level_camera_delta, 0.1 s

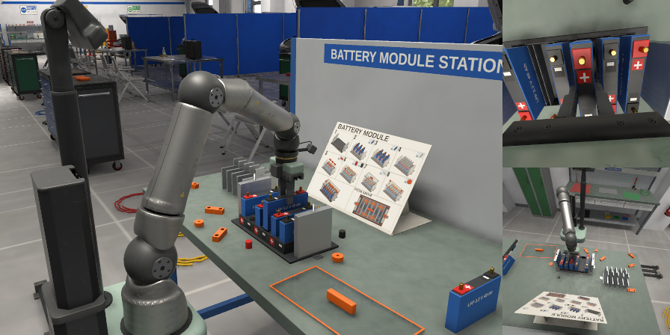R 95 509 1264, 0 100 0, 52 0 -86, 27. Base. Camera 634, -1 31 95, 100 2 0

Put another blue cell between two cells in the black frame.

R499513499500500500473
